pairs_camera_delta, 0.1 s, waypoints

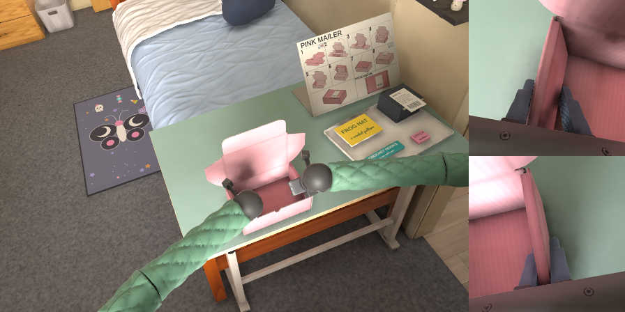R 221 104 1348, -11 20 97, 93 -34 17, 9. L 14 173 1300, -11 17 98, 92 -37 16, 34. Base. Camera 1129, -10 -65 -75

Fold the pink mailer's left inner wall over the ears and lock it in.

R: position x=-1 y=+1 z=+1 rotation rx=+1.1 ry=-0.9 rz=-0.1 grip=-9 | L: position x=+1 y=+5 z=+6 rotation rx=-0.7 ry=-0.6 rz=+0.7 grip=-1 | base forward=+0 left=+0 turn_left=+0.0
